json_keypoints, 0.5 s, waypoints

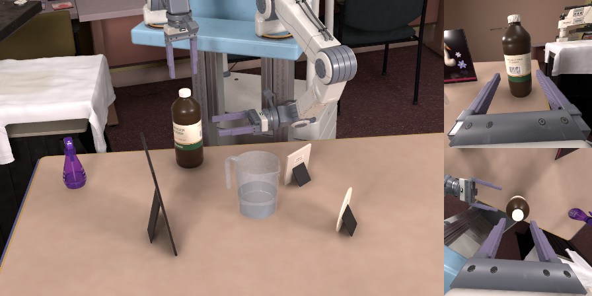R 559 -4 296, 0 0 -100, 70 -72 0, 54. L 507 75 111, 55 -84 0, -84 -55 0, 80. Camera 2109 732 1025, -80 -33 -50, -35 93 -4
{"right": {"points": [558.5, -3.4, 415.9, 532.9, 23.1, 295.8, 584.4, -30.1, 295.9]}, "left": {"points": [441.9, 175.5, 111.4, 465.5, 47.6, 111.3, 549.3, 102.2, 111.2]}}

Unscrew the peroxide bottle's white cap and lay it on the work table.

{"right": {"points": [557.0, -4.3, 357.3, 531.4, 22.1, 237.2, 582.9, -31.0, 237.3]}, "left": {"points": [482.3, 113.0, 112.0, 504.7, -15.1, 111.9, 589.0, 38.7, 111.8]}}
